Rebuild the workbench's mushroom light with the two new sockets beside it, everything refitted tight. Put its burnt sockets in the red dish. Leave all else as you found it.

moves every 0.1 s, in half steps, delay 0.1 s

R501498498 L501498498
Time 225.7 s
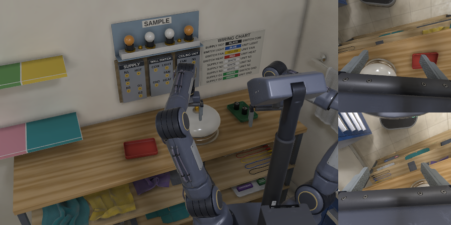C535 R585700513500600500400500494110e644655464 L507711537500600500400500495110e495656460

B503502503
B512506510
B524512519
B535517527
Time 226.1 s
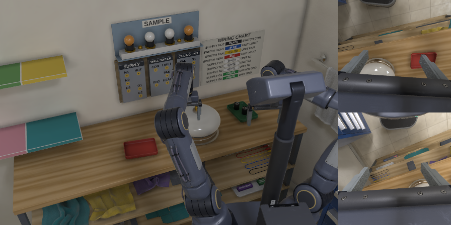C535 R580699517500600500400500491110e641655471 L502710539500600500400500492110e492656463

B543522534
R498500500 B551526541
B554528544
B555529545
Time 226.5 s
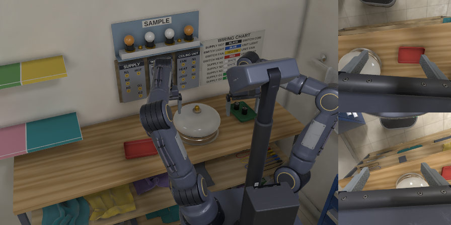C535 R558700539500600500402500480110e624655499 L478711552500600500402500480110e477656473

B553528543
B550526541
B543522535
B534518528
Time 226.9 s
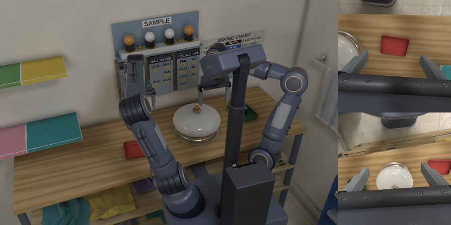C535 R532700557500600499405500468110e603655525 L451711560500600500405500468110e460656482

B524512519
B512506510
hold
hold
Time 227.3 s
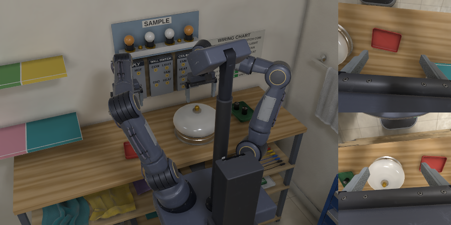C535 R524700562500600500407500464110e596655533 L443711561500600500406500465110e455656483

hold
hold
hold
hold
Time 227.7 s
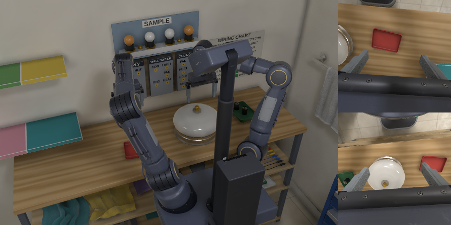C535 R524700562500600500407500464110e596655533 L443711561500600500406500465110e455656484

hold
R502514524500534500492 L480520509500468500486
R500532553500572500482 L458544520500432500466
R499542572500594500500 L439562531500408500500
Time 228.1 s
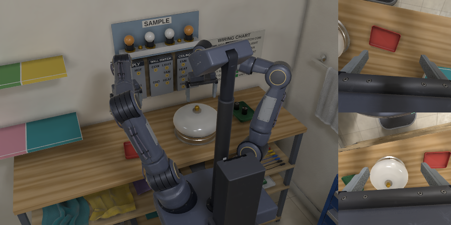C535 R524703567500600499401500490110e594655534 L439715564500600500418500443110e454656487

R499544576500602500471 L436566532500400502460
R501544576500604502500 L441560528500408502460
R501544576502604501486 L452550522502422501463
R501544576502606500500 L472528513502454500500
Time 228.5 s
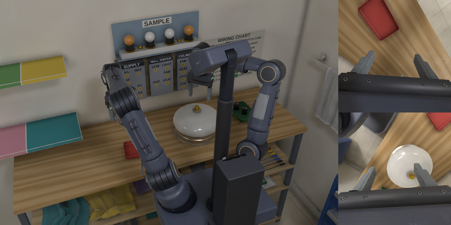C535 R524713584500600499422500563071e589655539 L426729570500600500472500404070e452659497

R502546578502606500490 L490508502500484500500
R502546578500606500500
R501544576500604500490
R502544578502606500500
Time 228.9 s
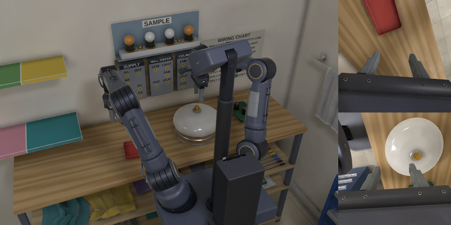C535 R524723602500600499491501600051e579656547 L425730571500600500479500402062e452659498

R501544576502604500492
R500540568502594501500
R502534559502580500500
R502518534502548500500
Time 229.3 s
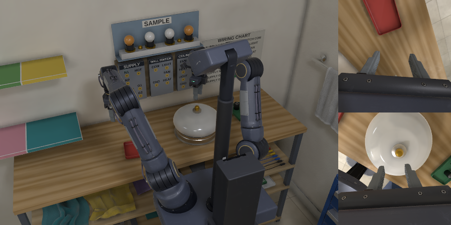C535 R524732617500600500558500581043e570660555 L425730571500600500479500402062e452659498

hold
R501498498500502502500
hold
R501500498
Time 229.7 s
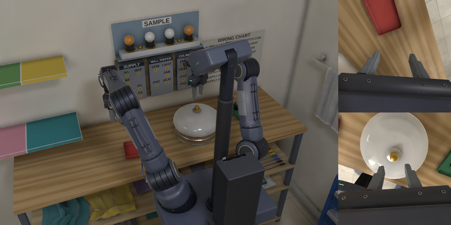C535 R524733619500600500565500576043e569661555 L425730571500600500479500402062e452659498

hold
hold
L503498497
R503498495 L503496497
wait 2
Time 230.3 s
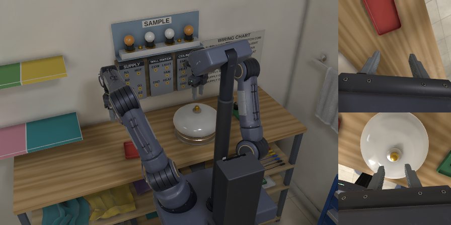C535 R525733618500600500564500577043e569661555 L425730571500600500479500402062e452659498

hold
R500532498
R498568499500502500500
R500586498500504500500
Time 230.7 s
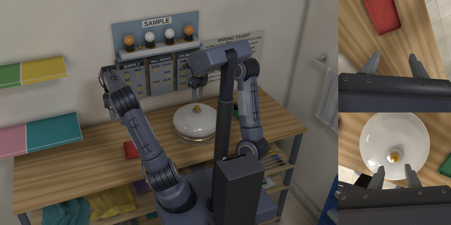C535 R524741618500600500565500576043e568661556 L425730571500600500479500402062e452659498

R502578500
R501556498
R501534498
R501514498
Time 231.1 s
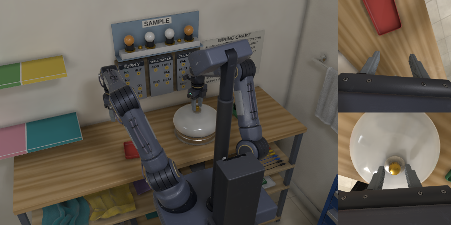C535 R524754619500600500566500575043e565663559 L425730571500600500479500402062e452659498

R501504498
hold
R502498500500500500460
R502498500500500500460
R501498498500500500460
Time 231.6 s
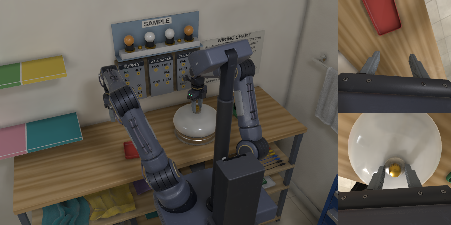C535 R524754619500600500566500575043e565664560 L425730571500600500479500402062e452659498

hold
R501498498500500500465
hold
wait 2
R500498498500482500500
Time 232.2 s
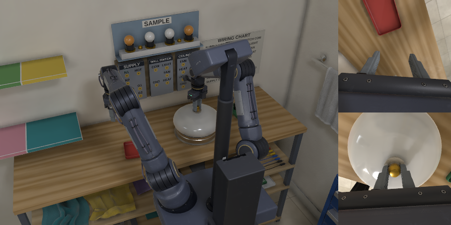C535 R524754619500600500566500575025e565663559 L425730571500600500479500402062e452659498

R500498498500450500500
R500498498500428500500
R500498498500420500500
R500498498500436500500
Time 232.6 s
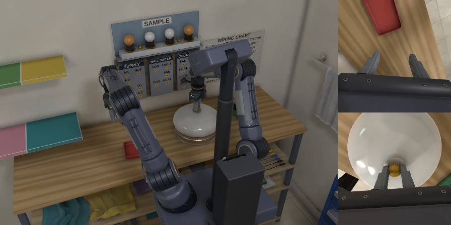C535 R524754619500600500533500595025e568664561 L425730571500600500479500402062e452659498

R500498498500470500500
hold
hold
R500498498500450500500
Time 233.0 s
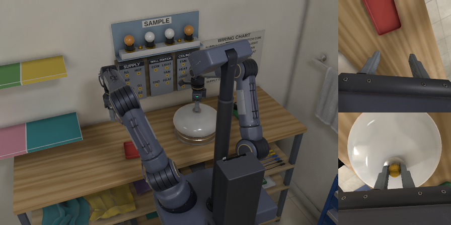C535 R524754619501600500512500599025e568664562 L425730571500600500479500402062e452659498

R500498498500402500500
R500498498500386502500
R499498496500384502500e527510520
R499498496500384500500
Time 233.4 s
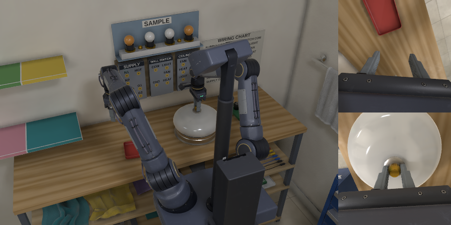C535 R524754619500600500447500585025e573666564 L425730571500600500479500402062e452659498

R499498496500382500500
R499498496500382500500
R501498496500384500500
R501498496500384500500
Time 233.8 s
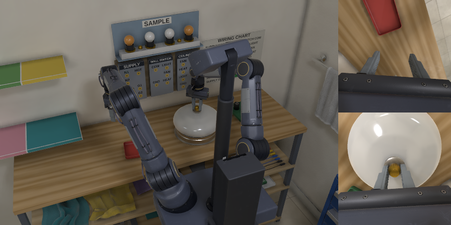C535 R524754619500600501401500513025e577668567 L425730571500600500479500402062e452659498

R501498496498384500500
R501498496500384500500
R501498496500382500500
R501498496500384498500e520520522
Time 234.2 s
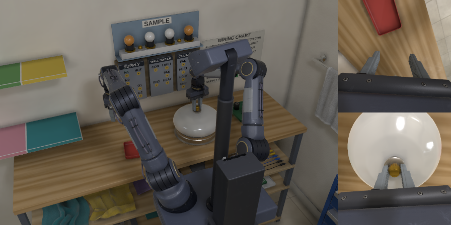C535 R524754619500600500426500432025e581670570 L425730571500600500479500402062e452659498

R501498498500384498500
R501498498500384500500
R501498498500382500500
R501498498500382500500
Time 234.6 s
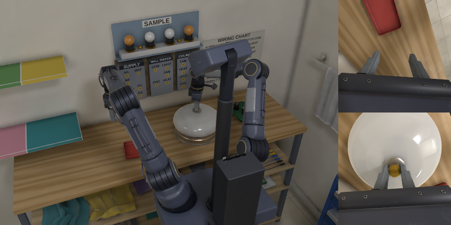C535 R524754619500600500504500400025e585674574 L425730571500600500479500402062e452659498

R501498498500382500500
R501498498500382500500
R501498498500384500500
R501498498500384500500e515524519
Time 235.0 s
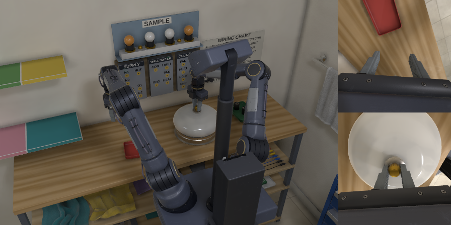C535 R524754618500600500580500440025e589677577 L425730571500600500479500402062e452659498

R502498500500384500500
R502498500500382500500
R502498500502390500511
R502498500502434500500
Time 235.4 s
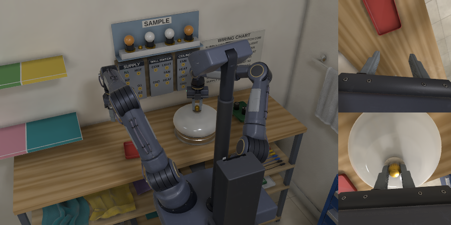C535 R524754618500600500598500522025e592682581 L425730571500600500479500402062e452659498

R502498500500490500500
R501498498500548500500 L501500498
R499498496500594500500e490488492
R500498498500614500500
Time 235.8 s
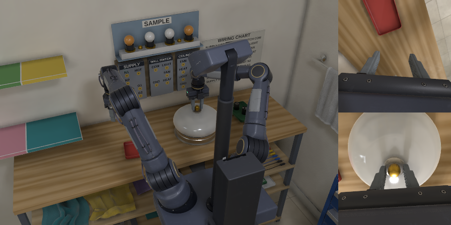C535 R524754619500600500599500515036e591680580 L425730571500600500479500402062e452659498

R501500498500616500500
R501500498500618500500
R501498498500616500500
R502496500500618500500
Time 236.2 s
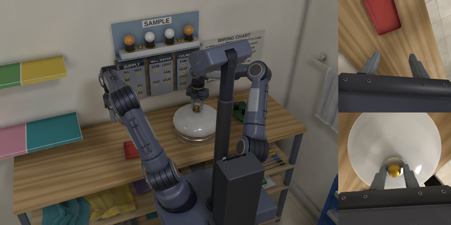C535 R524754618500600500575500434036e588676576 L425730571500600500479500402062e452659498

R500498498500616500500
R500498498500616500500
R501500498500614500500e488490491
R501500498500616500500
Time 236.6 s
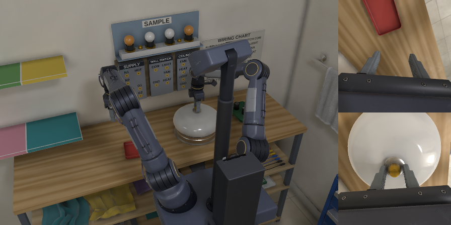C535 R524754619500600500498500400036e584672573 L425730571500600500479500402062e452659498

R501498498500616500500
R500496498500618500500
R502498500500616500500
R502500500500616500500
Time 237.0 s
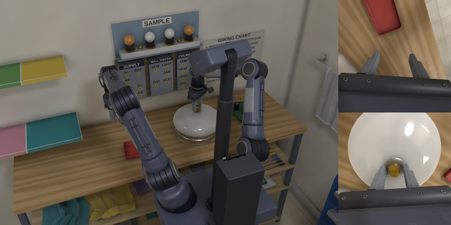C535 R524754619500600500422500438036e580669570 L425730571500600500479500402062e452659498

R501500498500616500500
R501498498500618500500
R501498498500614500500
R501498498500614500500e485494489
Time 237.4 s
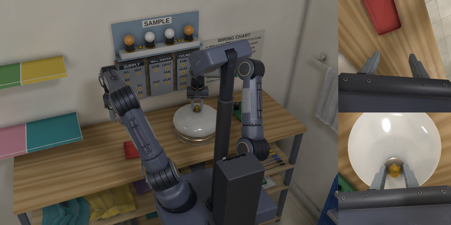C535 R524754619500600500402500520036e576667566 L425730571500600500479500402062e452659498

R501498498500616500500
R502498500502618500500
R500498498502618500500
R501500498500614500500
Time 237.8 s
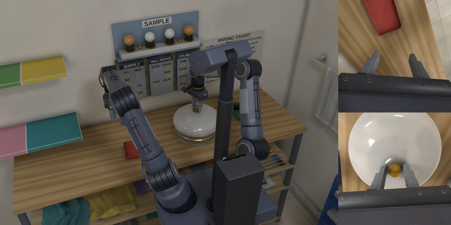C535 R524754619500600500452500588036e571665563 L425730571500600500479500402062e452659498

R501500498500608502487
R502498500500566502500
R501498498500516500500
hold
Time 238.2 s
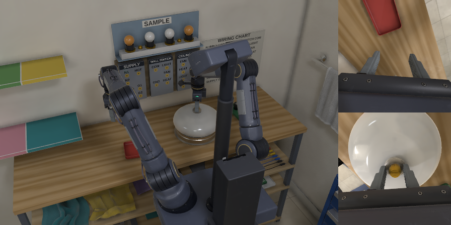C535 R524754619500600500512500599036e569664561 L425730571500600500479500402062e452659498

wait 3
R501498498500500500497
hold
hold
R501498498500450500500
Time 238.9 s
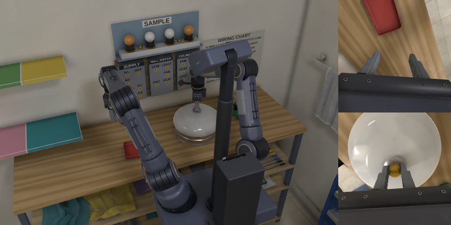C535 R524754619500600500510500599025e569664561 L425730571500600500479500402062e452659498

R501498498500402500500
R501498498500384500500e525510521
R501498498500384500500
R501498498500384500500
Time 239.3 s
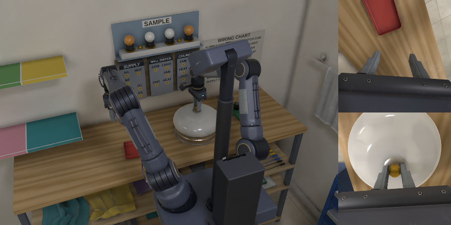C535 R524754619500600500436500577025e574666565 L425730571500600500479500402062e452659498

R501498498500386500500
R501498498500384500500
R501498498500386500500
R501498498500384500500
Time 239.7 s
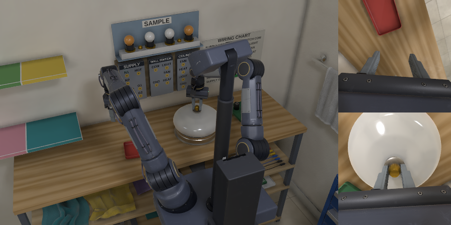C535 R524754619500600500400500502025e578668567 L425730571500600500479500402062e452659498

R501498498500382500500
R501498498500382500500
R501498498500384500500e520518522
R501498498500384498500
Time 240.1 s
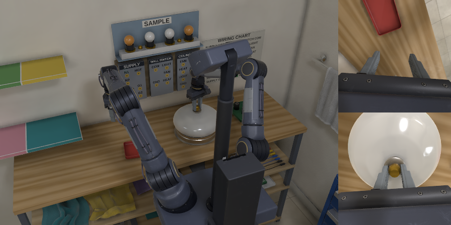C535 R524754619500600500434500425025e582670571 L425730571500600500479500402062e452659498

R501498498500382500500
R501498498500382500500
R501498498500386500500
R501498498500382500500
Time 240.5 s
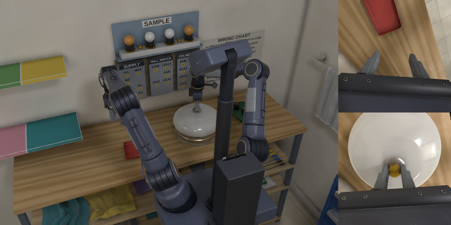C535 R524754619500600500517500401025e585674574 L425730571500600500479500402062e452659498

R501498498500384500500
R501498498500386500500e515522521
R501498498500386500500
R501498498500384500500
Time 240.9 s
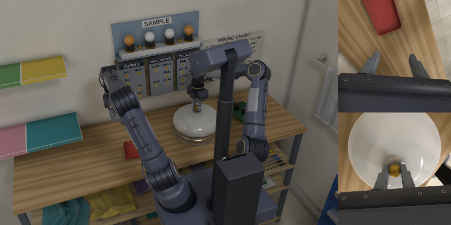C535 R524754619500600500586500449025e589678578 L425730571500600500479500402062e452659498

R501498498500382500500
R501498498500384500500
R501498498500392500511
R501498498500434500500
